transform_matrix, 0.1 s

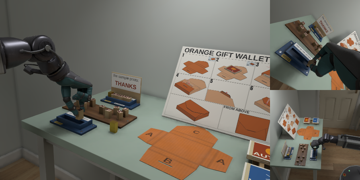R 644 -215 67, -5 -20 -98, 97 -24 0, 0, tips 15 33 121, 16 62 122, 7 33 70, -8 29 64, -17 31 56. Base. Camera 82 -575 343, 91 29 -29, 31 -95 6
matrix: 0.239 0.970 -0.048 0.644 0.948 -0.244 -0.205 -0.215 -0.210 0.003 -0.978 0.067; gripper: 0.000; thumb: 0.015 0.033 0.121; index: 0.016 0.062 0.122; middle: 0.007 0.033 0.070; ring: -0.008 0.029 0.064; little: -0.017 0.031 0.056
base: 0.000 0.000 0.000

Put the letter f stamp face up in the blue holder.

matrix: 0.237 0.970 -0.050 0.644 0.948 -0.242 -0.206 -0.215 -0.212 0.002 -0.977 0.065; thumb: 0.020 0.068 0.102; index: 0.024 0.024 0.103; middle: 0.007 0.032 0.071; little: -0.016 0.031 0.057
